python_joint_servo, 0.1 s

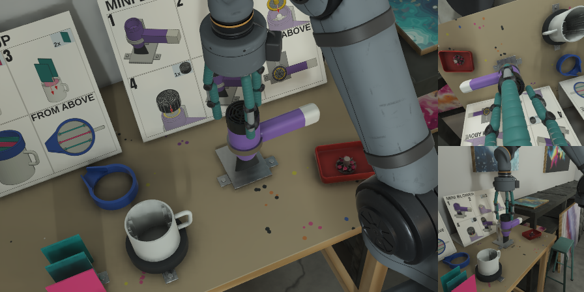R joints -31 21 29 100 -16 60 147, 558 152 175, -1 0 -100, -46 89 1, 70. Torso joints 799. Camera -67 371 938, 60 -16 -79, -38 -92 -9
arm.servo_j([-0.549, 0.364, 0.506, 1.746, -0.276, 1.051, 2.567])
arm.gripper.move(0.070)
torso.move(0.799)

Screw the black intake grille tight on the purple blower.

arm.servo_j([-0.530, 0.341, 0.454, 1.687, -0.319, 1.185, 2.530])
arm.gripper.move(0.090)
